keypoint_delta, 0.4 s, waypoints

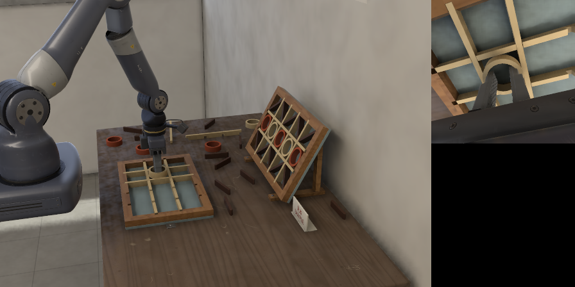R -192 714 1428, 0 100 0, 22 0 -97, 22. Base. Camera 755, -1 41 91, 100 2 0

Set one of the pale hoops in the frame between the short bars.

R500503500485499498516499502 B500500500
